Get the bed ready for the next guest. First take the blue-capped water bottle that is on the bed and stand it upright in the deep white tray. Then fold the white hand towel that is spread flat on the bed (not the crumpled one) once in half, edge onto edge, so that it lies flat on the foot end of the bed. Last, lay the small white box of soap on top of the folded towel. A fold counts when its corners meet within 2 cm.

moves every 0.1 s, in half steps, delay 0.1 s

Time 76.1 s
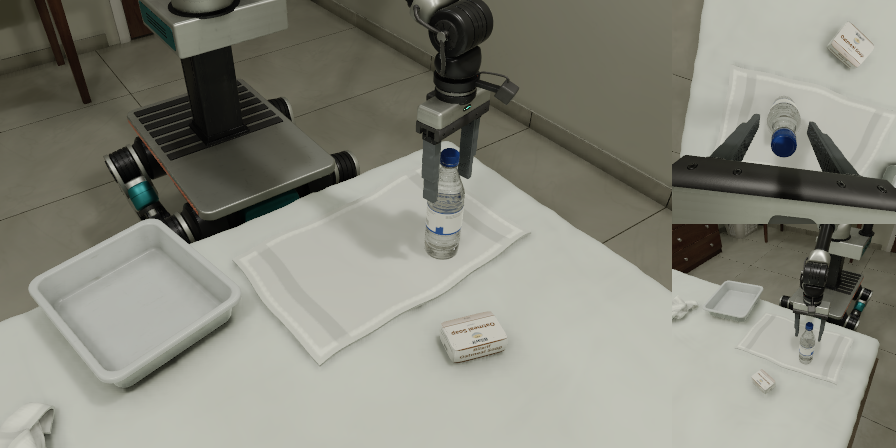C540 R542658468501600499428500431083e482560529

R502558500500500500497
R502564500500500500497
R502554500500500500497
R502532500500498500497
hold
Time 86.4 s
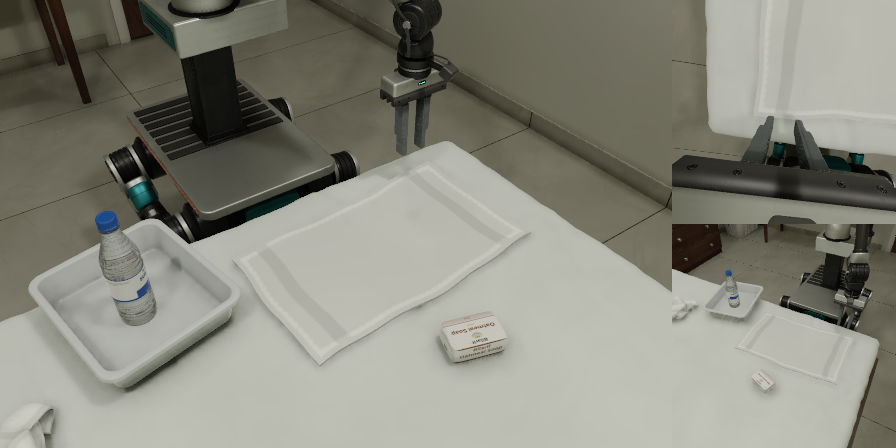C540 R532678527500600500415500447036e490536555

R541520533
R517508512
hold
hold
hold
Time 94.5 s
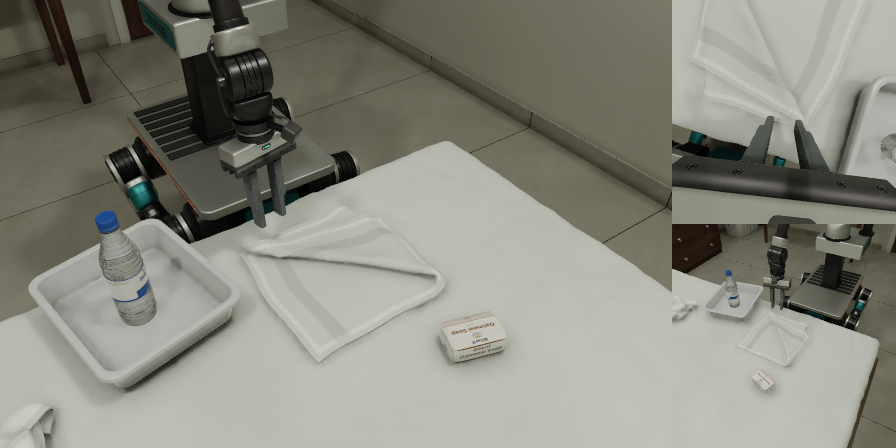C540 R465678475504600495431499428036e439533519

R572498524501450504500
R571504522500450502500
R575504521500450502500
R573506522500450502500
R573506524500448502500
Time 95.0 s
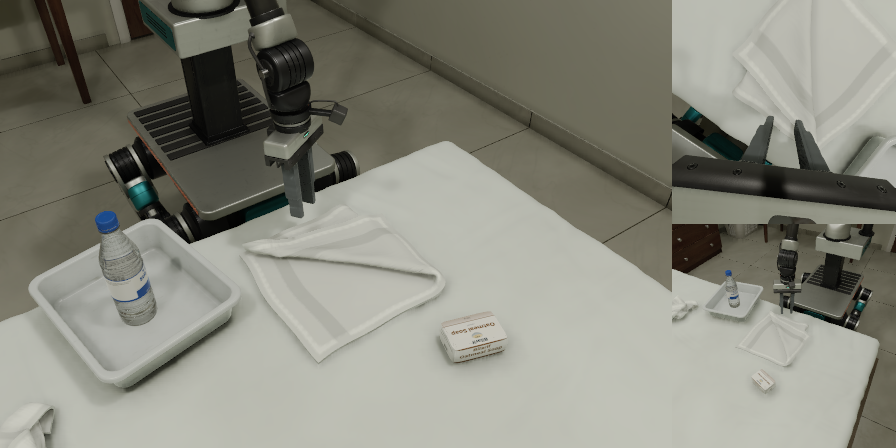C540 R479677480504600497460498408036e446533521

R573506522501448504500
R573506522501448504500
R573504520501450504500e525524494
R573506522502450501500e523524494
R573504522500450502500e526524496
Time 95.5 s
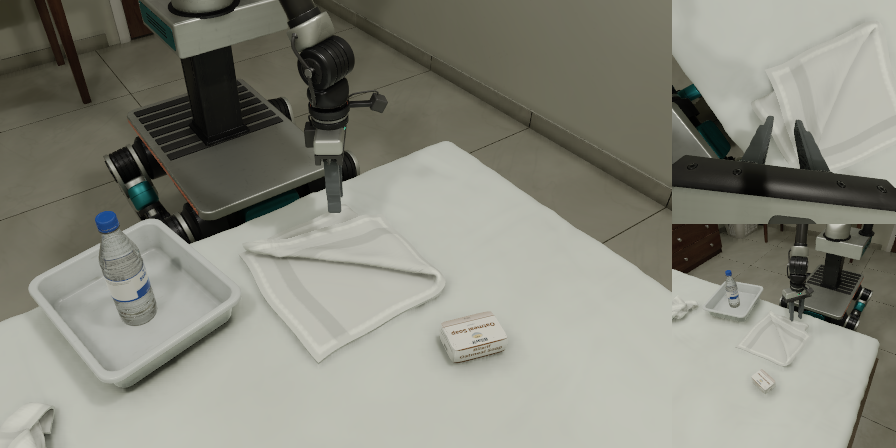C540 R494678485502600499496499400036e452537521

R573506522500450502500
R573506524500450502500
R573506520500450502500
R569506521500452502500
R551502515500466502500
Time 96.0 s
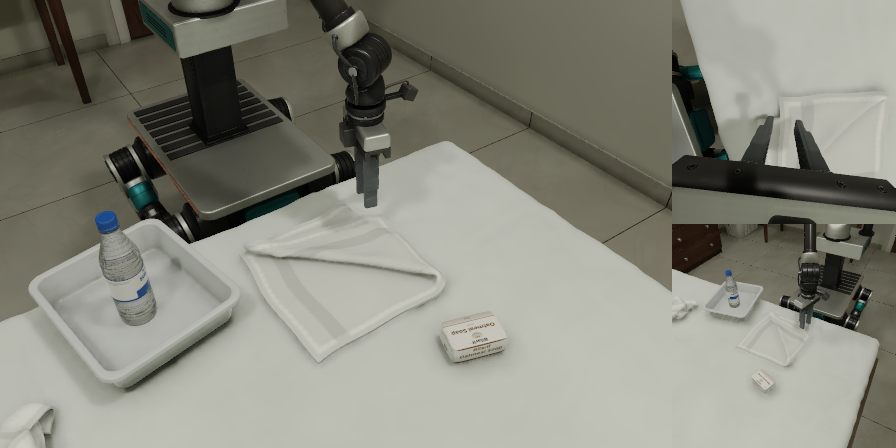C540 R509679489500600500532500405036e458542520

hold
R509500502500494500500
hold
hold
hold
R500522500500498500500
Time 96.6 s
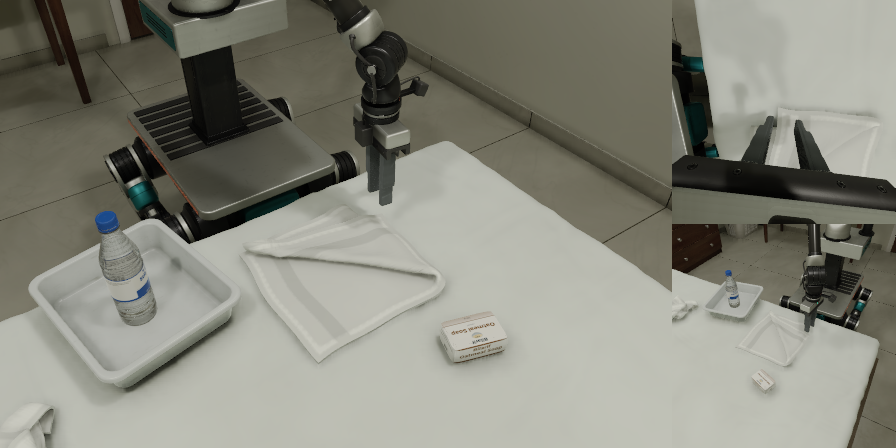C540 R514680490500600500542500409036e461545520

R500544500
R498560500
R498560500500498500500
R498552499
R500546500
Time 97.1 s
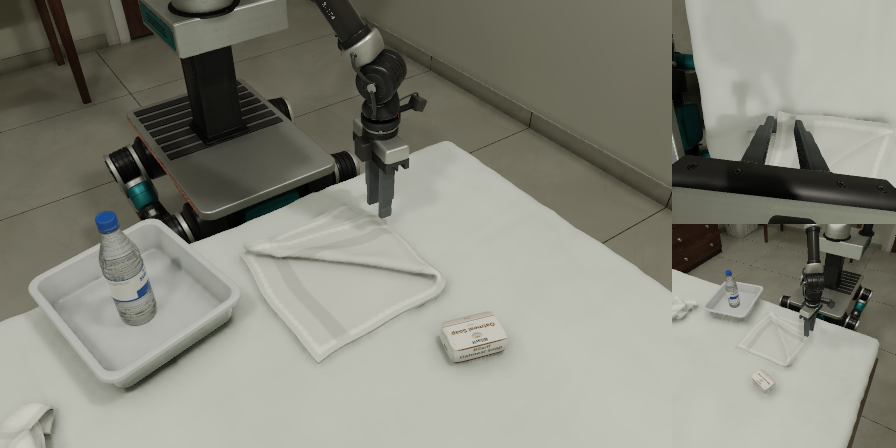C540 R514689490500600500543500410036e463550519

R500538500
R500530500
hold
R500510500
hold
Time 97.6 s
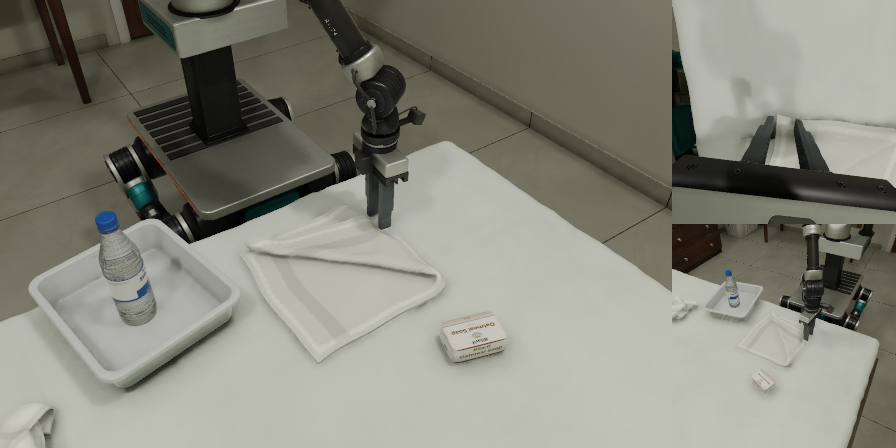C540 R514695490500600500544500410036e465556517

R500508500500500500464
hold
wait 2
R498506500
R497494495500506498500
R495478487499510496500
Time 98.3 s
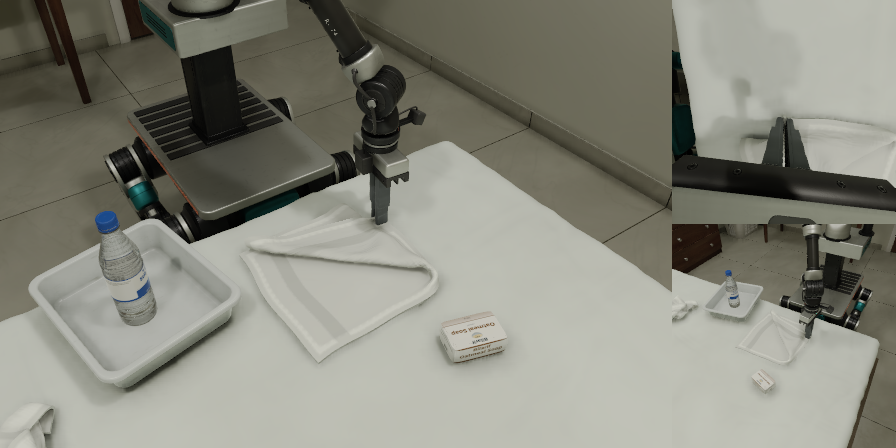C540 R514695490500600500544500410004e465556517

R491460481498516492500
R492444477498520492500
R492436473498522490500
R492436473498524490500
R493452481
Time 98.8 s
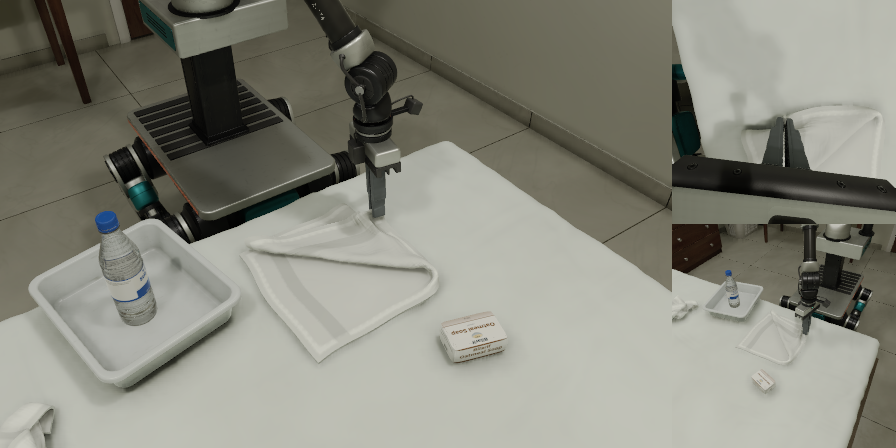C540 R513686486505600498533497406004e461549518

R496474491499510496500
hold
hold
hold
R494484475499514494500
R486466450498528490500
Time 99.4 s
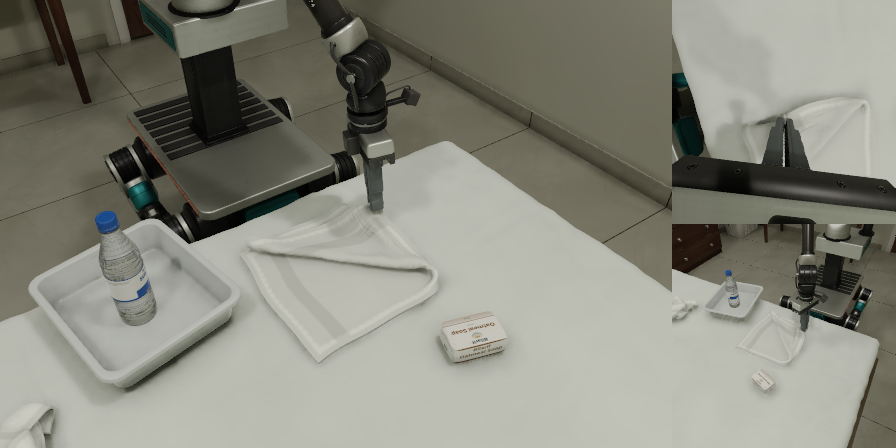C540 R512681484507600497527495404004e457544518

R478452425496540484500
R476450417496544482500
R473454414494544483500
R473458414493544481500
R473466414493544481500
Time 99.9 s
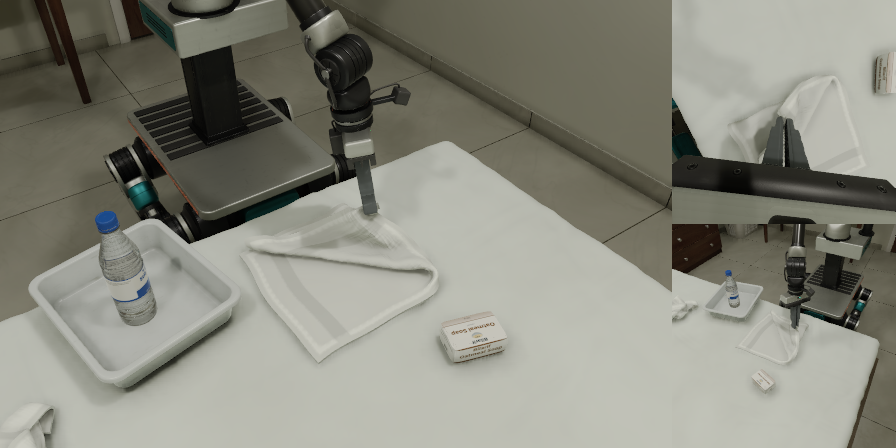C540 R508673471516598492503492400004e450541517

R473474412493546481500
R475482411496546482500
R475488411496546482500
R473496412496544482500
R473502412493544481500
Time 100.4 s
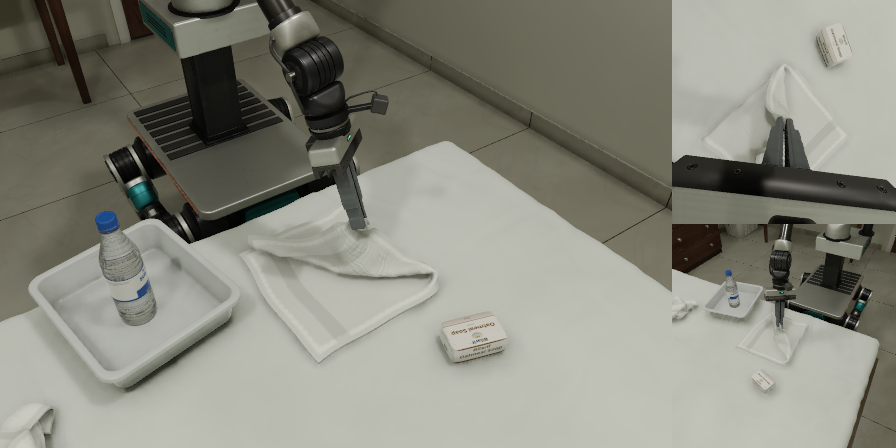C540 R503667453524596483470490405004e443541515

R473510412493546481500
R473518412493546481500
R475526413494546483500
R474534416494544483500
R476542415494544483500
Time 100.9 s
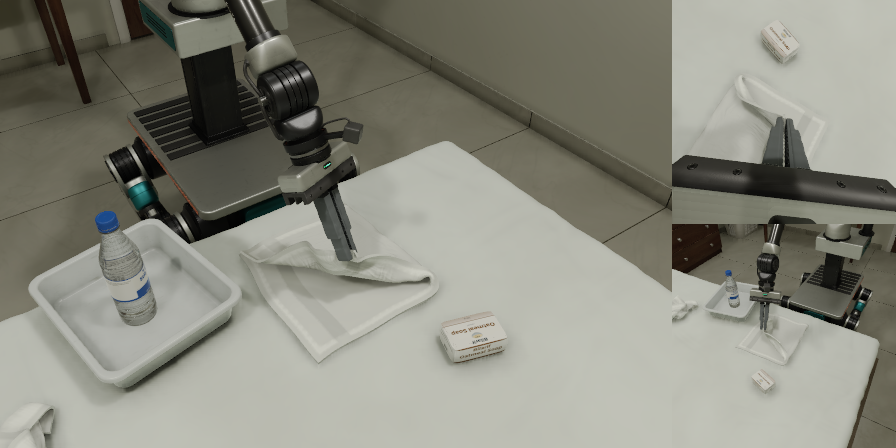C540 R498670436529591471441493419004e440547511

R474548416494544483500
R477552419494540483500
R478550427494536485500
R484536450495526489500
R492520473
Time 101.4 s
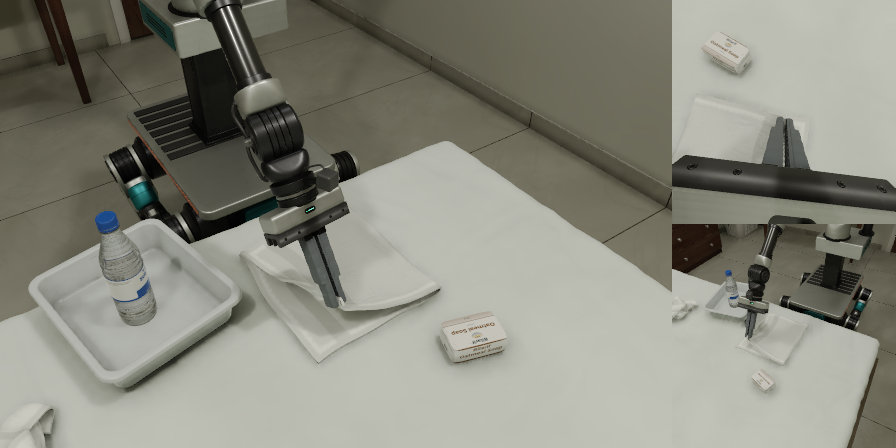C540 R493679419529587459420499440004e441561507

hold
hold
hold
hold
hold
R493512489
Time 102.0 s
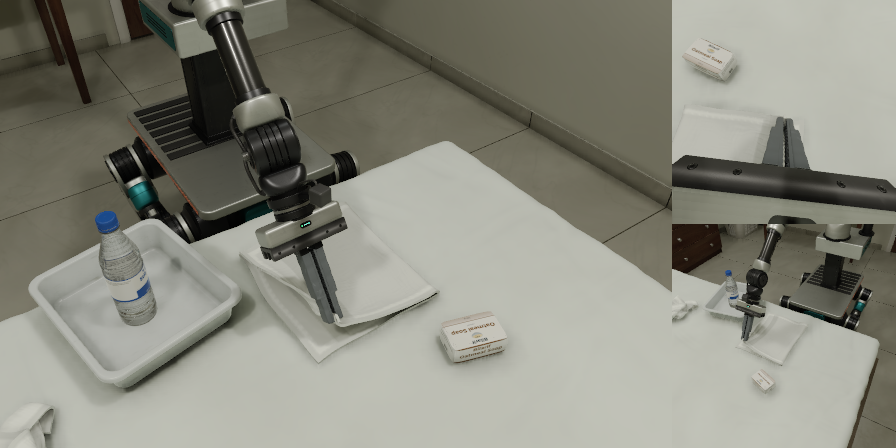C540 R492682415529585456416500445004e442564506

R489526480
R486538475
R488542476
R491538480
R494534485500500500526
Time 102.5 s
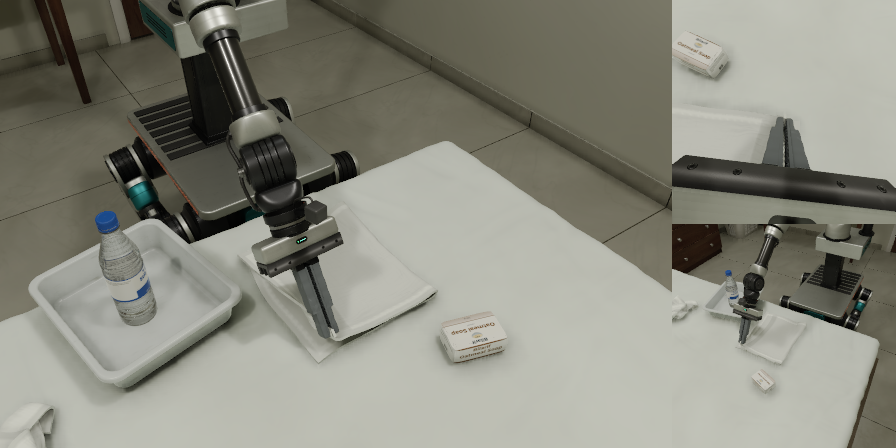C540 R490687412529586457416500445004e441571505

R496522491
hold
hold
R497502497
R490502484
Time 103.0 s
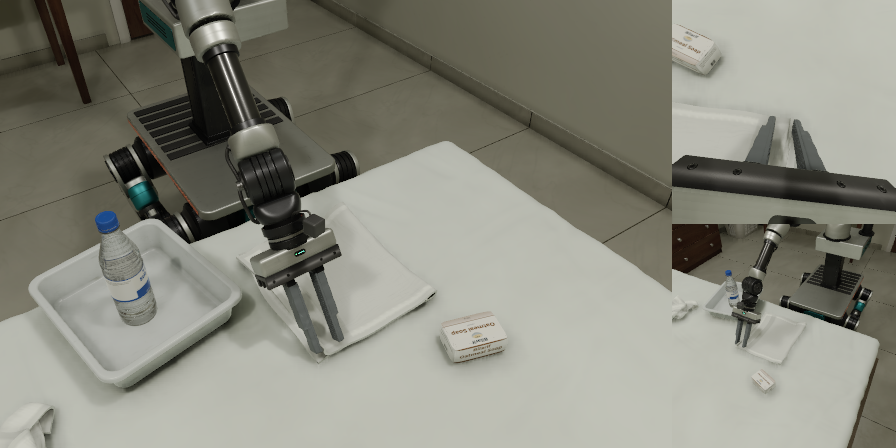C540 R489691410529586457417500445030e440576504

R478502470
R470502460
R469502458
R476502467
R482498476
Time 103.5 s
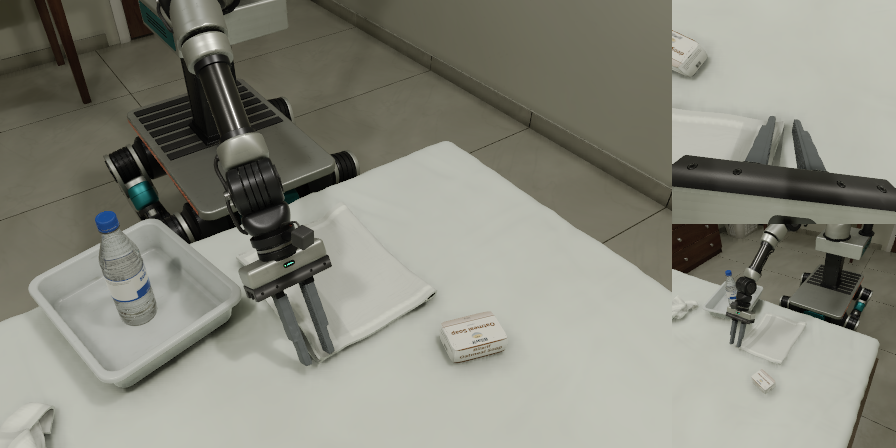C540 R485691404529586457417500445030e438582504

R493478489
R506458501
R522438507498502499500
R540434513496502499540
R568442517491504496540
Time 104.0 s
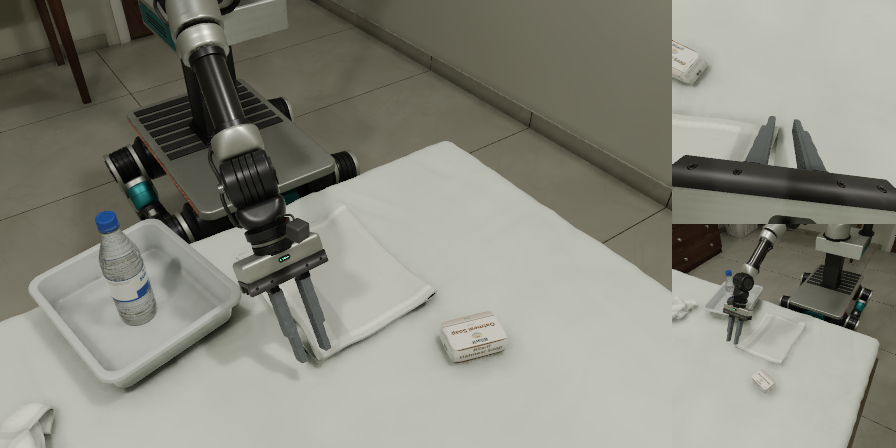C540 R484686402529585456416500445030e437580503

R589452520486506493540
R612466523483508490540
R623476526481510490540
R632486526479510489536
R636492527479512489500
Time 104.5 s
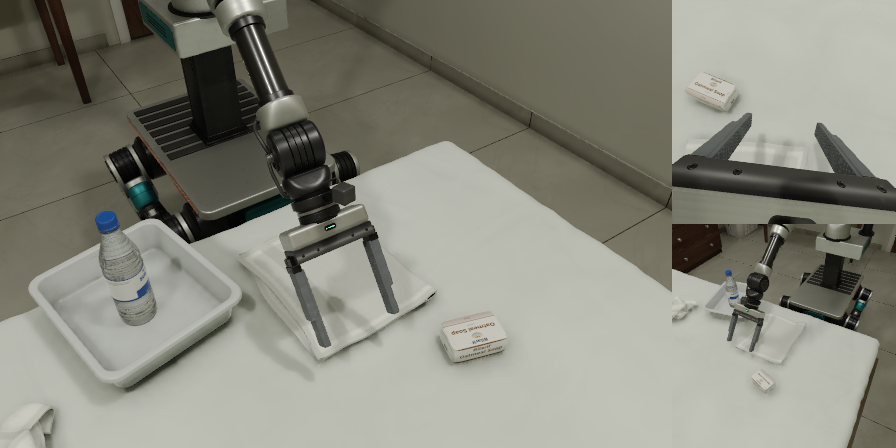C540 R505677407531579446414499450120e449569507

R636502525479512489500
R636510527479510489500
R629514525479510489500
R621520525479510491500
R608522522482508492500
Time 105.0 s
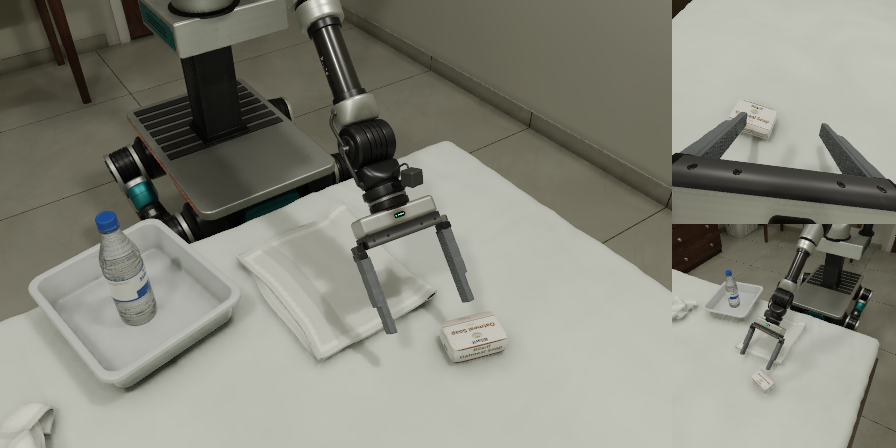C540 R532678412532567433410500457127e475574519

R593522519484506494500
R563516514490504494500
hold
hold
hold
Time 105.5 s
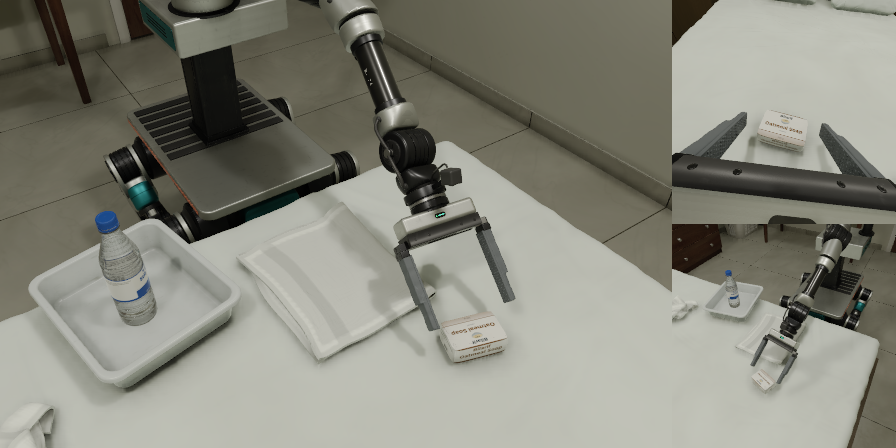C540 R547681415532561427408500460127e490590532

hold
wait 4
R498500499
hold
hold
hold
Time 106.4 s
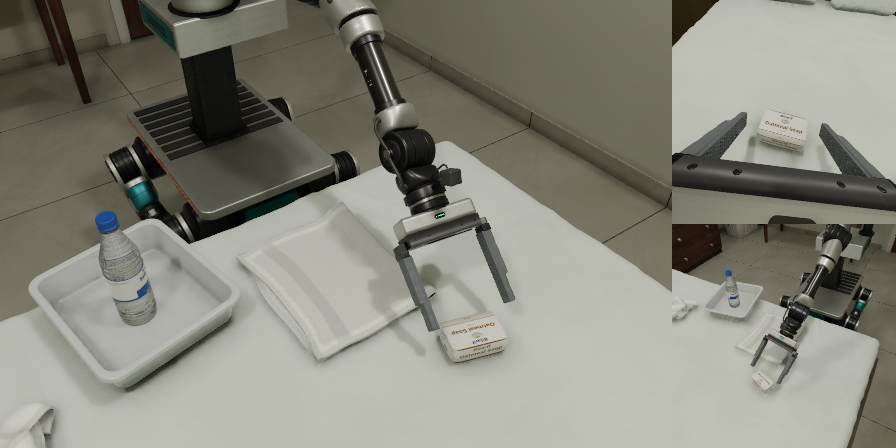C540 R546681415532560427408500460127e490590532

R475488514505498505500
R448474533514496509500
R426460551521494511500
R417458565526494514500
R405462576531492517500
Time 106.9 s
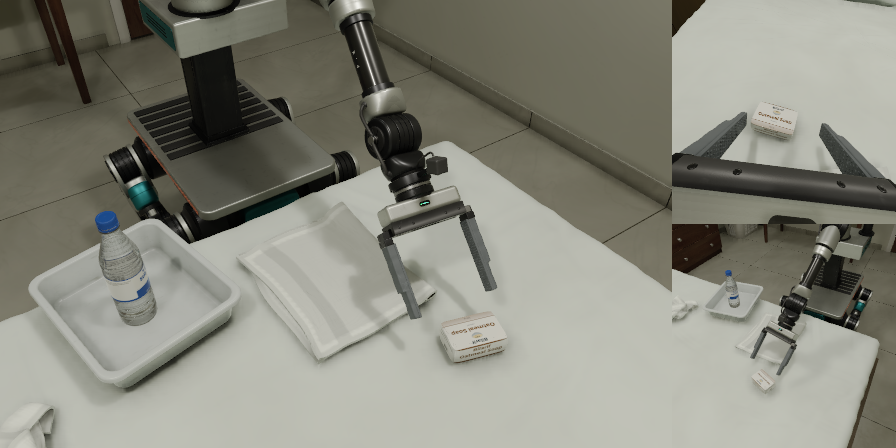C540 R538677420530567432409499459127e487577530

R394466581535492518500
R383476586540490521500
R378486591542490523500
R372496592545488524500
R370504593545490526500
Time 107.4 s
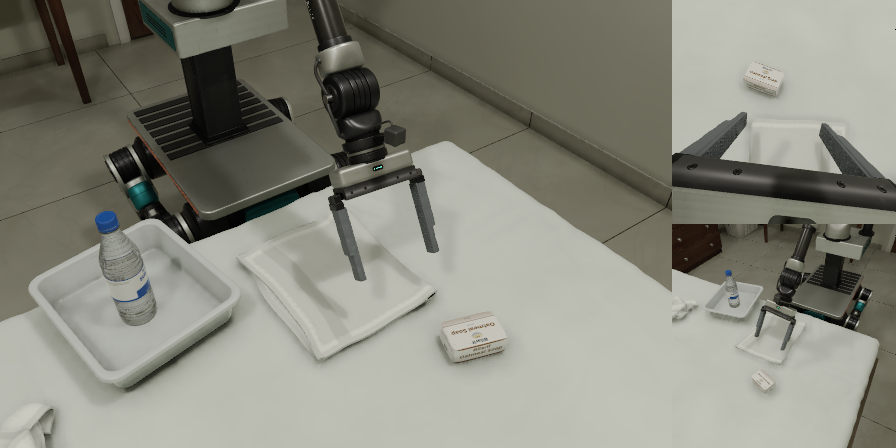C540 R516672436523585452412498453127e472550524

R368508593545490526500
R368510595545490526500
R368516593545490524500
R370522591542490523500
R378532585535492518500
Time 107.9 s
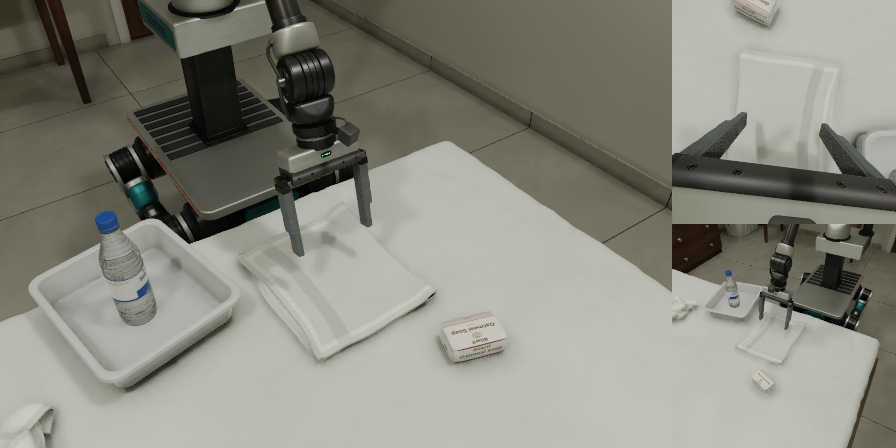C540 R490673455510598481416498445127e457539521

R389538578528494516500
R404542570521496511500
R419540558517498510500
R446528540
R470516520
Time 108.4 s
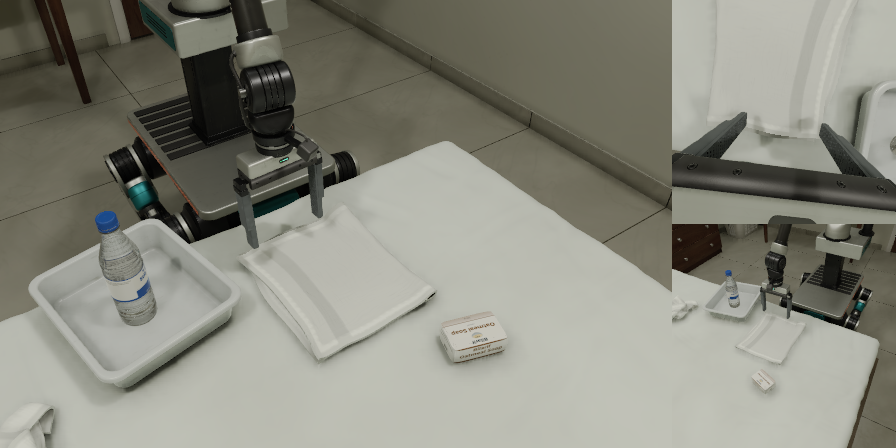C540 R469681470501600498419500442127e448538518

hold
hold
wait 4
R502500501
hold
hold
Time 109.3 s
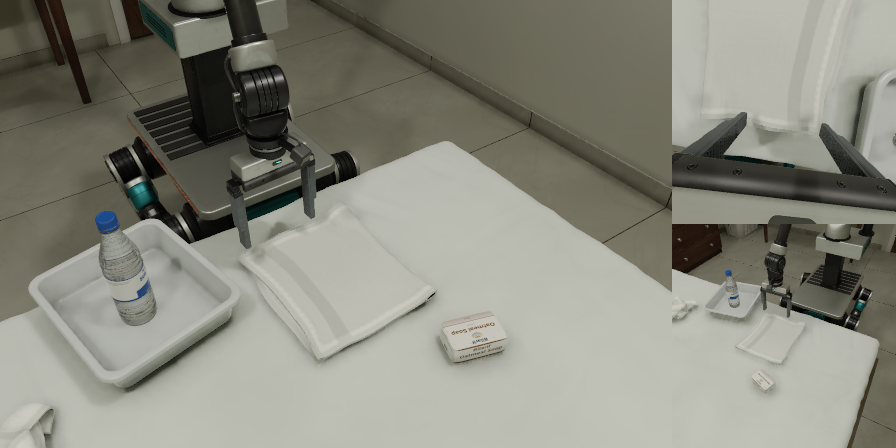C540 R466682471500600500418500442127e448539518

R502500500
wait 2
R500522500
R500542500
R500556500
R500554500
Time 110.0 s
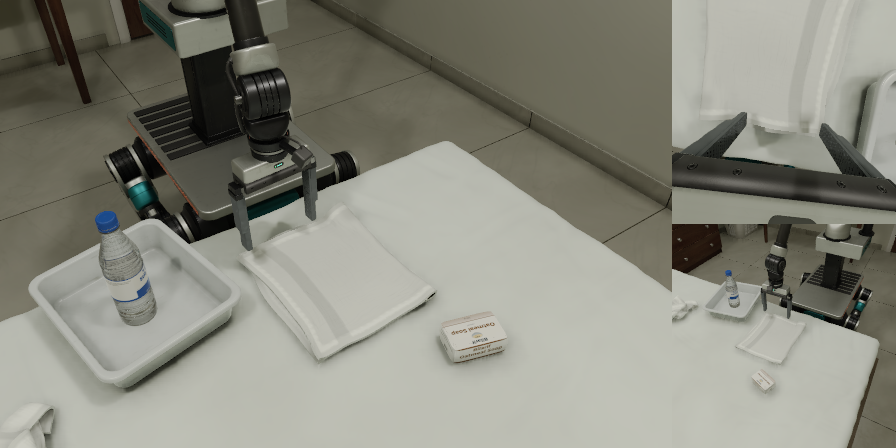C540 R467685471500600500418500442127e448541517

R500544500
R500534500
R500520502
R500512502
R501506506
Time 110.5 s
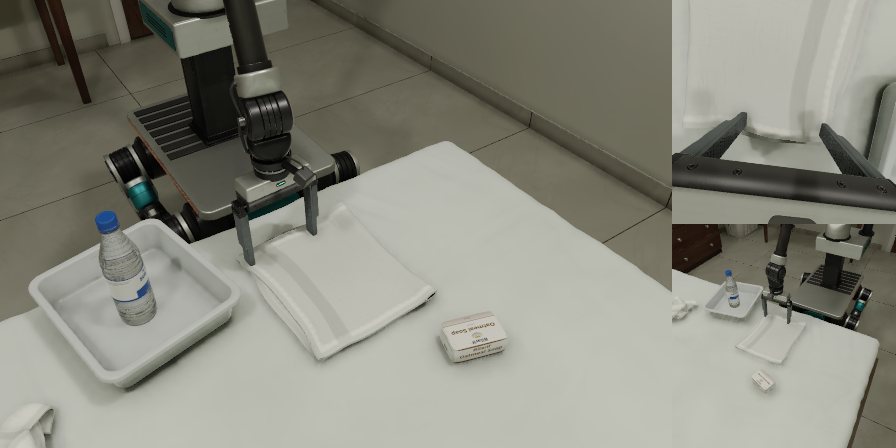C540 R467693471500600500419500442127e449547514

R501504512
R502504516
R503504520
hold
R501500512
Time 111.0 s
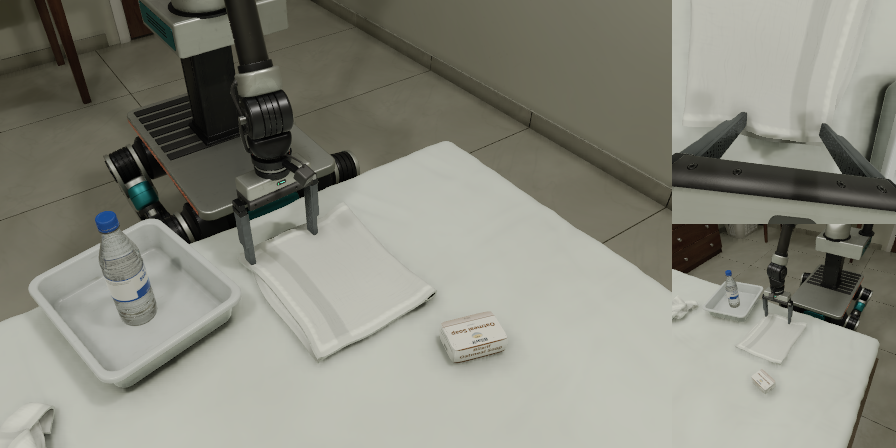C540 R467694473500600499418500442126e450547514

R500488508
R499472506
R501446504
R500428500
R500438500
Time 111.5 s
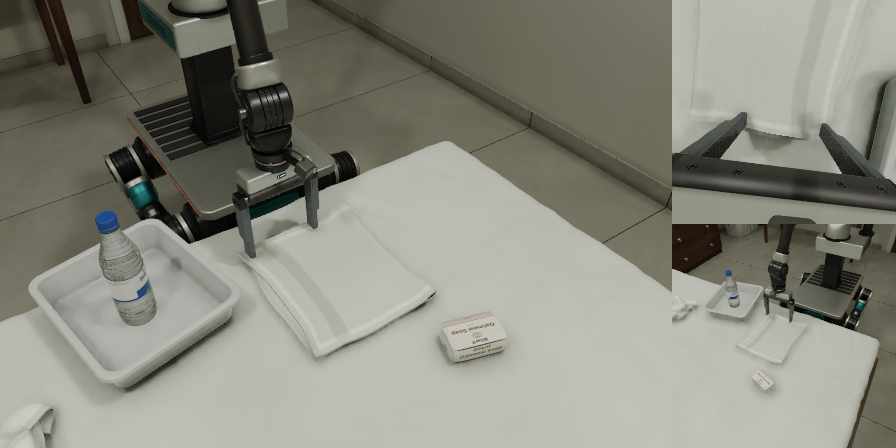C540 R467690474500600500418500442127e450543516

hold
hold
hold
hold
R526486479495500497500
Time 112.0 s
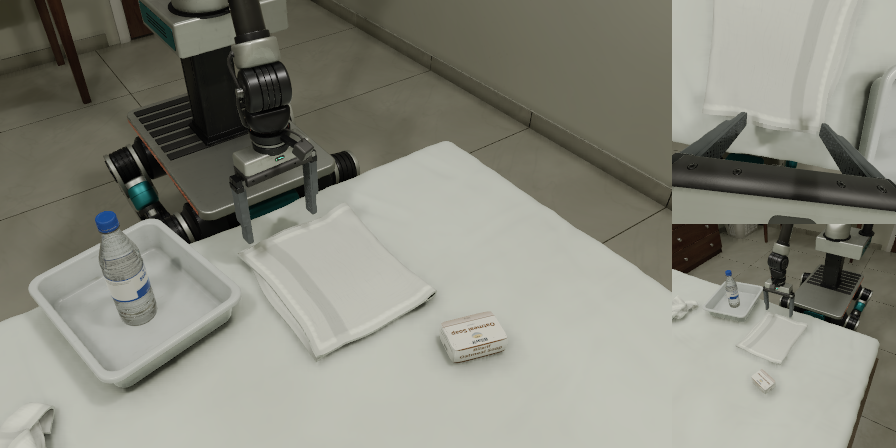C540 R467682474500600500419500442127e448538519

R554474460488502493500
R584464439483504490500
R598464427478504487500
R610468418472506484500
R617476412464508480500
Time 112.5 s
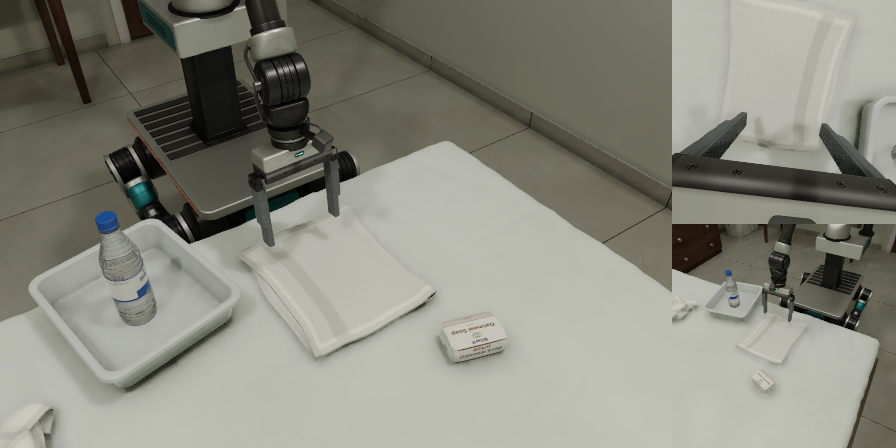C540 R480677464506599490417499444127e452537520

R624484409459508477500
R626490406459508475500
R625494404457508475500
R625496404457510475500
R626498406457510475500
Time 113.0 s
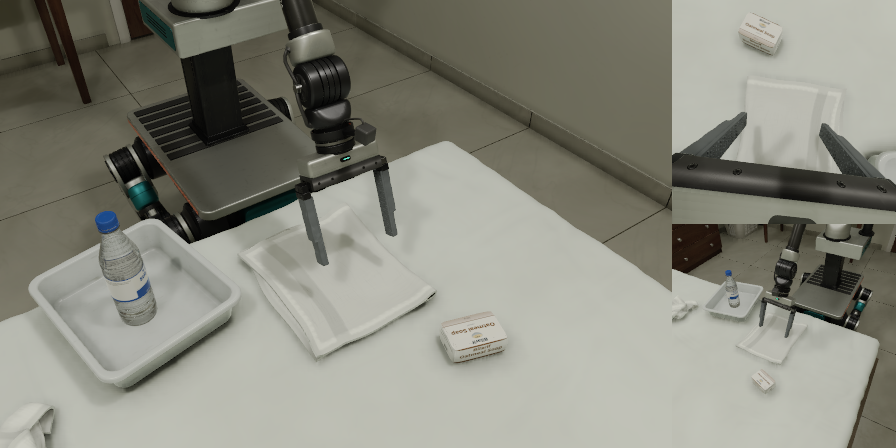C540 R505674446519591464414498449127e462542522

R626500406457510475500
R622506407459508477500
R616516411462508478500
R608526419465506482500
R600532427470506485500
